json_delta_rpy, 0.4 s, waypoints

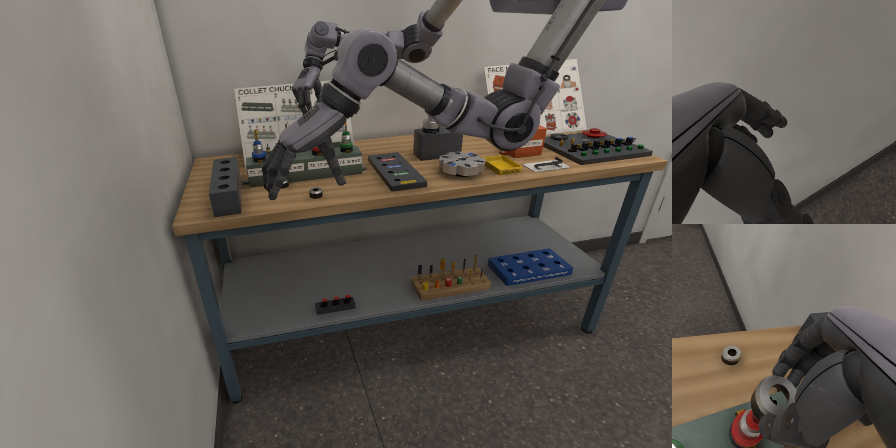R 474 -418 1041, -14 14 -98, 69 73 0, 35, tips 15 21 125, 23 70 126, 5 70 125, -12 42 56, -28 40 51. L 569 255 1085, 0 0 -100, -100 0 0, 96, tips 15 12 123, 26 -105 124, 5 -106 125, -16 -106 122, -40 -102 103. Base. Camera 612 882 1357, -12 -86 -49, -98 17 -5

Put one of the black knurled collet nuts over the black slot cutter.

{"right": {"position": {"x": 0.0, "y": 0.0, "z": -35.0}, "rotation": {"roll": 0.1, "pitch": 0.0, "yaw": -0.3}, "grip": 0.21, "thumb": {"thumb_x": 2.0, "thumb_y": 21.2, "thumb_z": -5.0}, "index": {"index_x": -0.9, "index_y": -12.2, "index_z": -2.9}, "middle": {"middle_x": 0.0, "middle_y": -10.1, "middle_z": -3.2}, "ring": {"ring_x": 0.2, "ring_y": -0.9, "ring_z": 0.6}, "little": {"little_x": 0.3, "little_y": -0.3, "little_z": 0.5}}, "left": {"position": {"x": 0.1, "y": 0.1, "z": 0.1}}, "base": {"forward": 0.0, "left": -0.3, "turn_left": 0.0}}
